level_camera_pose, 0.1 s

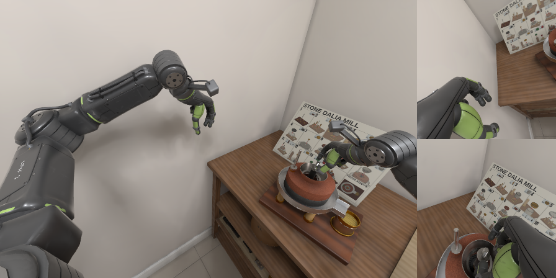R 362 403 414, -33 93 19, 52 1 85, 25, tips 16 19 106, 17 75 108, 7 43 72, -10 42 61, -22 39 57. L -18 294 477, -1 100 0, -55 -1 -84, 40, tips 15 -19 125, 24 -74 125, 6 -74 125, -10 -40 66, -22 -39 59. Base. Head 28 36. Camera 621, 0 58 81, 100 0 0
R591601353467593519552501585025t500500500i500500500m500500500r500500500l500500500 L496574369499600500445499416040t500500500i500500500m500500500r500500500l500500500 B500500500 E500500

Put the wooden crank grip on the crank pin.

R591599353467593519552501586025i500500499m500500502r500500502l501500502
